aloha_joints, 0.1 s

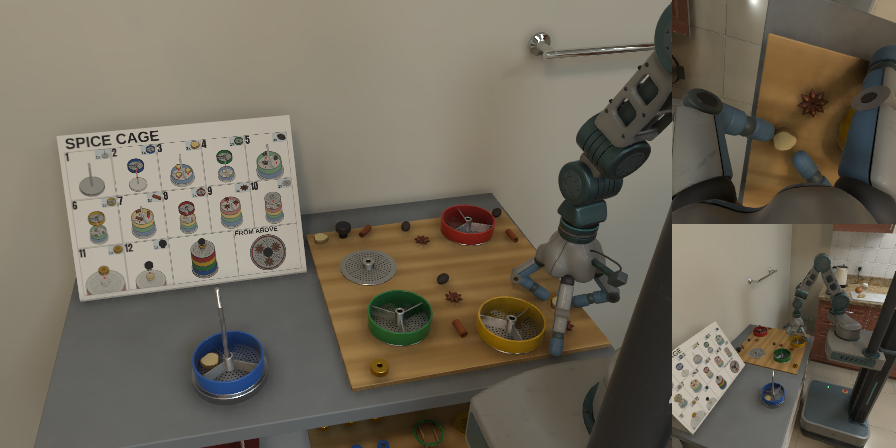R joints 60 -70 26 136 0 19 -48, 408 -93 4, -1 0 -100, 52 86 0, 37, tips 0 -28 127, 124 0 138, 0 28 128, -124 0 138. Torso joints 575. Base. Camera -318 449 744, 81 -16 -56, -20 -98 -1
[1.047, -1.229, 0.455, 2.367, -0.006, 0.327, -0.844, 0.23, 0.000, -0.028, 0.127, 0.124, 0.000, 0.138, 0.000, 0.028, 0.128, -0.124, 0.000, 0.138, 0.575, 0.000, 0.000, 0.000]

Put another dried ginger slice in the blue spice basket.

[1.047, -1.231, 0.454, 2.370, -0.004, 0.323, -0.842, 0.17, 0.000, -0.023, 0.127, 0.123, 0.000, 0.139, 0.000, 0.023, 0.128, -0.124, 0.000, 0.138, 0.575, 0.000, 0.000, 0.000]
